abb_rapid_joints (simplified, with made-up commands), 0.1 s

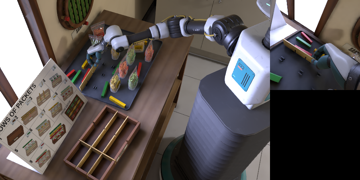R joints 1 55 78 46 -45 41, 445 -611 851, 16 21 -97, 76 -65 -1, 0, tips 17 43 123, 21 58 124, 5 55 121, -10 40 67, -22 39 60. Torso joints 381. Base. Camera 721 389 2044, -27 -51 -82, -89 46 0
MoveAbsJ [0.8,55.3,77.9,45.6,-44.9,40.8], v10, fine, tool0;
g_MoveTo 0.0;
Set_thumb [16.9,43.4,122.9];
Set_index [21.4,58.2,123.6];
Set_middle [4.5,55.1,120.8];
Set_ring [-9.7,40.5,66.5];
Set_little [-21.6,38.9,59.9];
Set_torso [380.6];
Set_base [0.0,0.0,0.0];

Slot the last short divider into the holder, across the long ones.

MoveAbsJ [-2.8,62.1,83.2,49.5,-45.7,45.4], v300, fine, tool0;
Set_thumb [17.2,62.7,113.5];
Set_index [20.8,50.7,120.8];
Set_middle [4.8,47.7,117.0];
Set_ring [-9.7,40.5,66.6];
Set_little [-20.6,39.1,59.1];
